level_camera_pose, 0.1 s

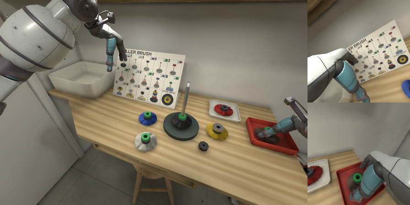R 508 421 357, -17 90 39, 92 0 40, 64, tips 22 0 153, 22 115 155, 9 54 92. L -175 210 593, 0 100 0, -25 0 -97, 119, tips 22 14 152, 30 -130 154, 6 -130 154. Camera 1249, 0 60 80, 100 0 0
R627605339483590539592500540064t500500500i500500500m500500500 L456552398500600500475500403119t500500500i500500500m500500500

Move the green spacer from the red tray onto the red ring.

R627605340483590539592500540051t500510500i500490500m500500501
